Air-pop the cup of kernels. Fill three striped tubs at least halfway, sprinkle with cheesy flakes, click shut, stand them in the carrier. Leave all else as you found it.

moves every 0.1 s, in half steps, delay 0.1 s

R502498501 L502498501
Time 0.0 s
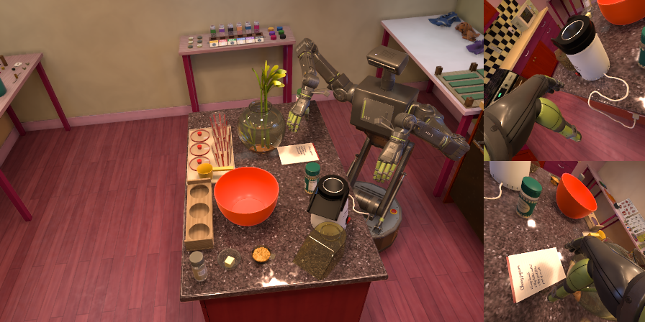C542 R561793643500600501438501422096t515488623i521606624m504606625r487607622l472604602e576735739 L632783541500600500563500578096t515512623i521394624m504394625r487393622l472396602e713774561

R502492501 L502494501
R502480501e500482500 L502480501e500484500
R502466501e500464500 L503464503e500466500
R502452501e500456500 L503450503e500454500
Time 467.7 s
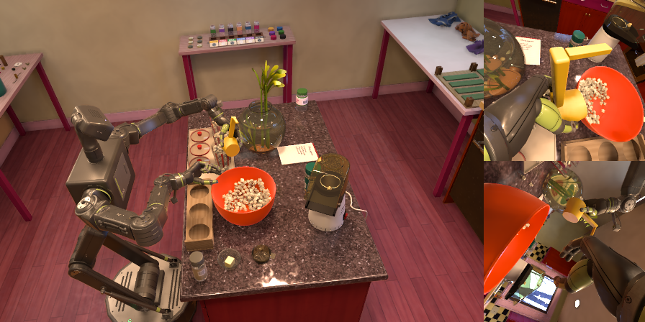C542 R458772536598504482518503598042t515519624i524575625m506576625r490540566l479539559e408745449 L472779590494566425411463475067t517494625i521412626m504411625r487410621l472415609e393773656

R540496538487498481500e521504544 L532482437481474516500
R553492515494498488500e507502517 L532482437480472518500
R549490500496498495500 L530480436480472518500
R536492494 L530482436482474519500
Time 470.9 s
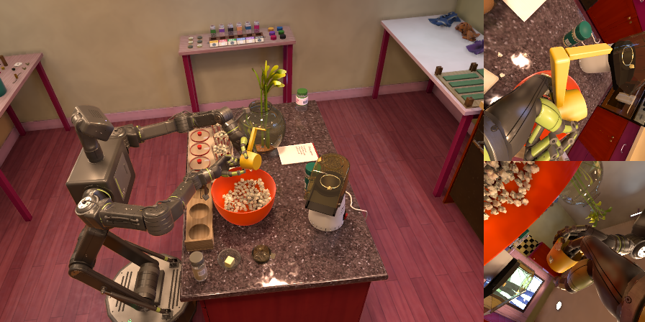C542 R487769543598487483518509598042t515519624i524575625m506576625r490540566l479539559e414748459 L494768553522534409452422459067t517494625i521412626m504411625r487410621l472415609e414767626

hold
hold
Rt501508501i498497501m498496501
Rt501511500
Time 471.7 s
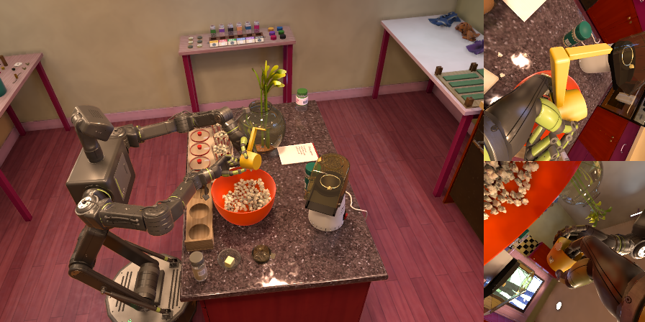C542 R487769543598487483518509598021t517535623i522572626m504571626r490540566l479539559e414747459 L494768553522534409452422459067t517494625i521412626m504411625r487410621l472415609e414767626

Rt502513495i500495499m500495499
Rt502511496i500494499m500495499
Rt502510496m500495499
Rt501509496i499495499m500495499
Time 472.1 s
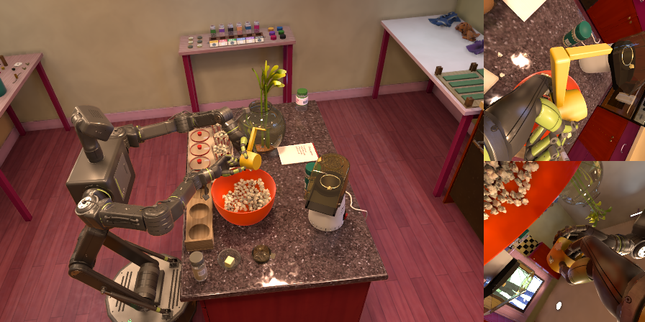C542 R487769543598487483518509598000t519551617i521566626m504565626r490540566l479539559e414747459 L494768553522534409452422460067t517494625i521412626m504411625r487410621l472415609e414767626

Rt500510495i499495499m500494499
Ri499494499m500494498
Rt500509496m500493497
Rt501512493i500493498
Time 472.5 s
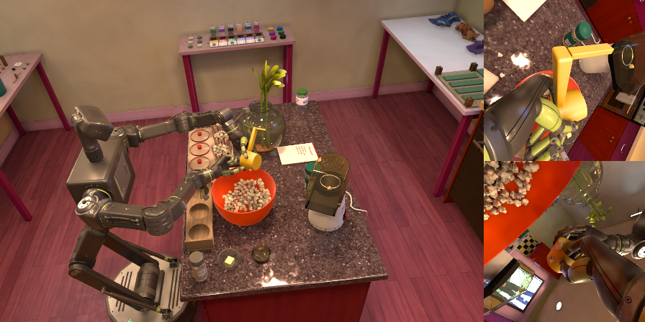C542 R487769543598487483518509598000t519552617i521565626m504565627r490540566l479539559e413747459 L494768553522534409452422459067t517494625i521412626m504411625r487410621l472415609e414767626

Ri501492498m501493497
hold
hold
Rm501493497
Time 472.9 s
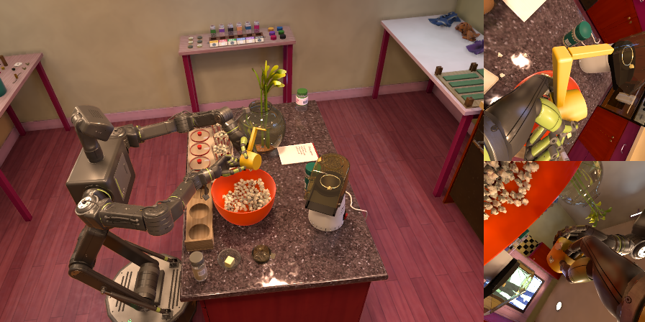C542 R487769543598487483518509598000t520553617i522565626m504565626r490540566l479539559e413747459 L494768553522534409452422459067t517494625i521412626m504411625r487410621l472415609e414767626

hold
hold
hold
hold
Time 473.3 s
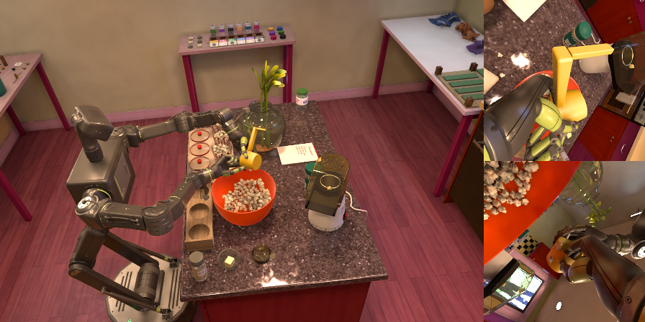C542 R487769543598487483518509598000t520553617i522565626m505565626r490540566l479539559e413747459 L494768553522534409452422459067t517494625i521412626m504411625r487410621l472415609e414767626

Lt500484499i500508500m500505500r500502500
Lt501500500i500501500m500501500r500501500
Lt500502500i500498500m500498500r500498500l500498500
Lt500504500i500496500m500496500r500496500l500497500
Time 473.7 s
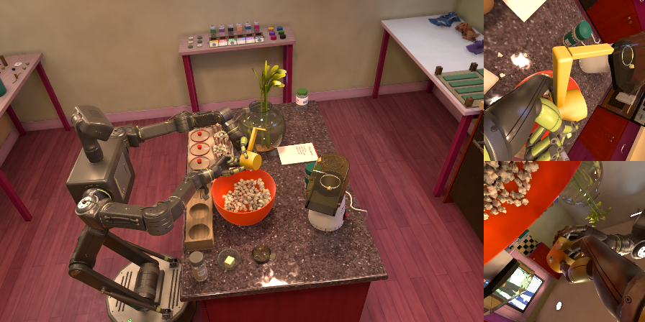C542 R487769543598487483518509598000t520553617i522565626m505565626r490540566l479539559e413747459 L494768553522534409452422459069t517494625i521411626m504410626r487410621l472415609e414767626

Lt499511500i500490500m500489500r500492500l500487496
Lt499514499i500490500m500486500r500490500l500484494
Lt499510499m500491500r500492500l500488495
Lt499504499i499496499r500494500
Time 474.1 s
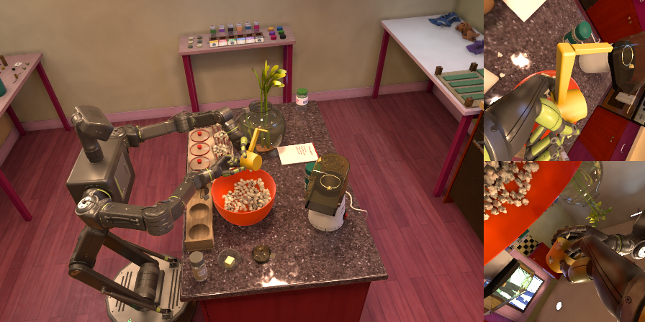C542 R487769543598487483518509598000t520553617i522565626m505565626r490540566l479539559e413747459 L494768553522534409452422459090t516506625i522401626m504400626r487402621l472403606e414767626

hold
hold
Li500499500
hold
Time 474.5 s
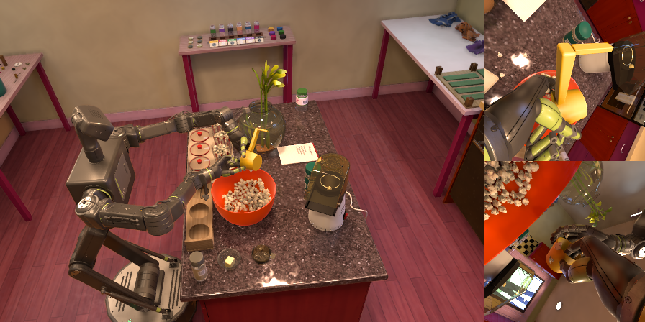C542 R487769543598487483518509598000t520553617i522565626m505565626r490540566l479539559e413747459 L494768553522534409452422459096t515509624i521397625m504396626r487396622l472398603e414767626

hold
Li501490496m500488497r499488496l497492495
Lr498488496l497491495
Li501491496m500488497r498488496
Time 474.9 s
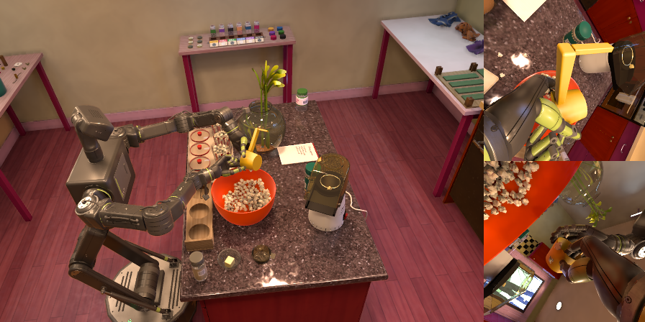C542 R487769543598487483518509598000t520553617i522565626m505565626r490540566l479539559e413747459 L494768553522534409452422459096t515509624i521395624m504394625r487393621l472396602e414767626

Lm500488496r499489495l499497498
Lr499489494
Lm500492497r499489494
Lm500495498r499490494
